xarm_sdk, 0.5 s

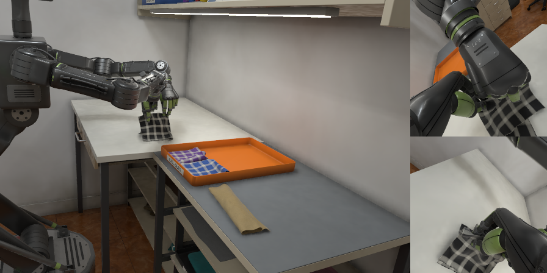R 505 -4 888, 5 0 -100, 1 100 0, 0, tips 14 34 125, 23 50 126, 3 48 126, -10 43 56, -22 42 51. L 589 -8 910, 0 -1 -100, 0 100 -1, 0, tips 15 -37 125, 22 -50 125, 4 -48 126, -10 -43 56, -22 -42 51. Base. Camera 68 -1512 1318, 42 86 -30, 91 -42 7
right.set_servo_cartesian([505.1, -3.7, 888.4, -179.8, 2.7, 179.6])
right.set_gripper_position(0)
right.move_thumb(14.1, 33.9, 125.4)
right.move_index(23.4, 49.6, 125.5)
right.move_middle(2.7, 48.2, 126.0)
right.move_ring(-10.1, 42.6, 55.8)
right.move_little(-21.8, 41.7, 50.6)
left.set_servo_cartesian([589.2, -7.6, 909.6, -179.5, 0.0, -179.8])
left.set_gripper_position(0)
left.move_thumb(15.0, -36.5, 125.3)
left.move_index(22.3, -49.7, 125.5)
left.move_middle(4.2, -48.3, 125.7)
left.move_ring(-10.5, -43.1, 55.8)
left.move_little(-22.0, -41.8, 51.0)
base.move(0.0, 0.0, 0.0)

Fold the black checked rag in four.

right.set_servo_cartesian([504.5, -3.6, 889.1, -179.8, 2.6, 179.6])
right.set_gripper_position(269)
right.move_thumb(15.5, 20.5, 124.0)
right.move_index(24.3, 72.4, 126.6)
right.move_middle(5.5, 71.3, 125.5)
right.move_ring(-10.0, 41.5, 62.9)
right.move_little(-21.1, 38.7, 59.3)
left.set_servo_cartesian([589.2, -7.5, 909.4, -179.5, 0.0, -179.9])
left.set_gripper_position(2)
left.move_thumb(17.6, -61.5, 115.6)
left.move_index(19.8, -37.3, 120.1)
left.move_middle(4.5, -37.6, 119.1)
left.move_ring(-10.3, -42.8, 55.8)
left.move_little(-21.3, -40.9, 51.7)
base.move(-0.1, -0.1, 0.0)
